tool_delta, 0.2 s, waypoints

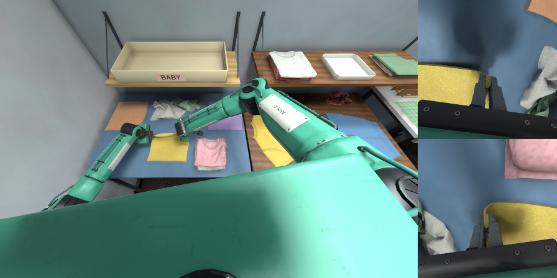R -147 762 473, -10 91 40, 4 41 -91, 5. L -359 760 460, 10 91 41, -4 -41 91, 7. Base. Camera 807, 0 87 50, 100 0 0

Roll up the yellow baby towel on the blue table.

R499505495515501502499 L500500498484500502499 B500500500
